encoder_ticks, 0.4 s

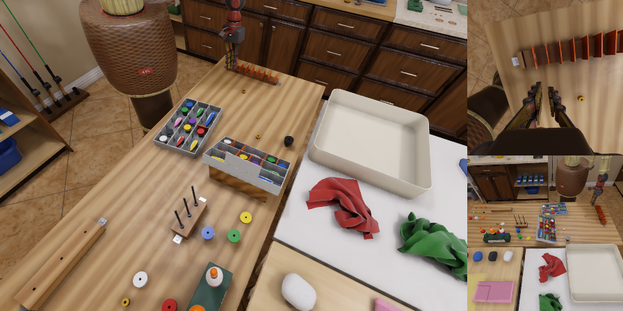R joints -65 19 51 94 -3 16 -52, 226 412 83, 1 -1 -100, 86 51 1, 13. Torso joints 419. Base. Camera 1139 -46 707, -52 29 -81, 43 90 5
1307,2267,2624,3121,2010,2227,1453,13,419,0,0,2048

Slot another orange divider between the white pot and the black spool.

1218,2303,2609,3080,2051,2243,1420,13,419,0,0,2048
